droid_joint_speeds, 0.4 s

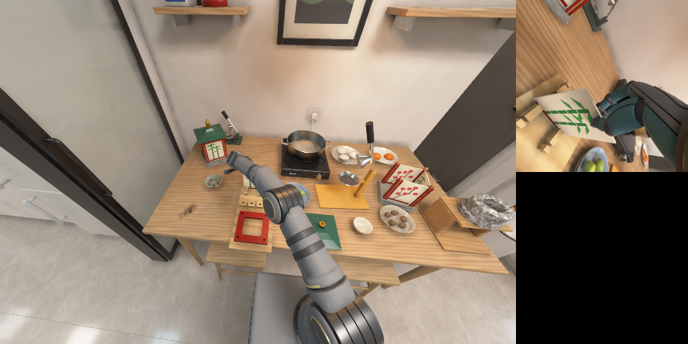R joints -29 66 11 46 -55 56 52, 627 253 149, 0 -34 -94, 100 0 0, 0, tips 13 34 104, 20 44 105, 5 43 105. Torso joints 565. Base. Head 6 46. Camera 20 168 788, 69 7 -72, 10 -100 0

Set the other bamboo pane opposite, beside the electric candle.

[0.01, -0.11, 0.03, 0.00, 0.04, 0.08, -0.09, 1.00, 0.000, 0.000, 0.000, 0.000, 0.000, 0.000, -0.002, -0.003, -0.001, 0.000, 0.000, 0.000, 0.000, 0.00, 0.00]
